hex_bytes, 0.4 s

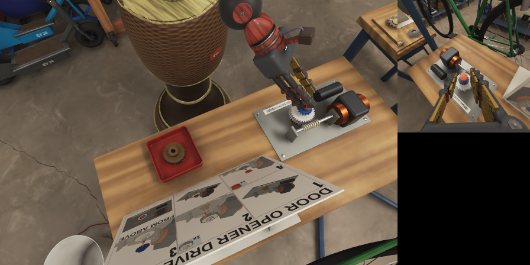R 236 511 312, 64 71 -29, -40 0 -92, 36. Camera 643, -6 92 39, 100 7 0

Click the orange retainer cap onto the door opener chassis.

7DB7F73C87F18048006D1
